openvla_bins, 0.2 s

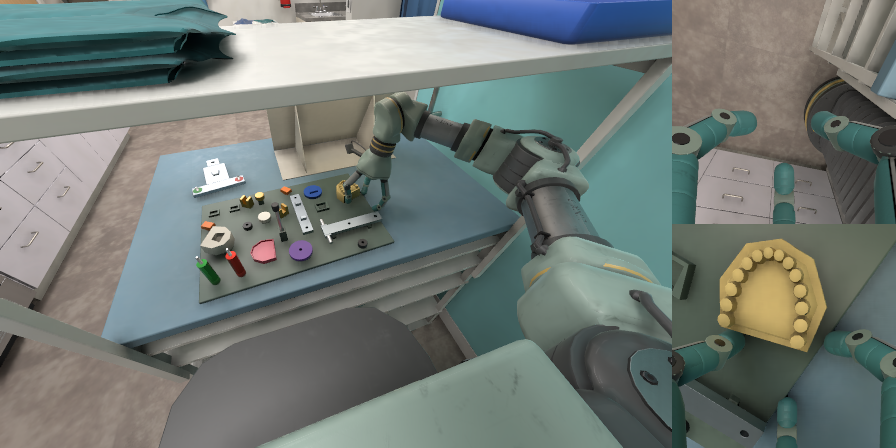R 77 -74 663, -22 71 67, 92 -7 38, 71, tips 0 -43 147, 36 23 146, -38 25 146. L -579 184 249, 0 67 74, 45 -66 60, 50, tips 0 33 147, 29 -16 147, -29 -16 147. Base. Head -18 48. Camera 465, 0 -67 -74

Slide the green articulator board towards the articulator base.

110 132 125 128 131 132 107 128 128 128 128 129 128 128 128 128 129 128 128 128 128 128 89 128 128 128 128 128 128 128 128 128 128 128 128 128 128
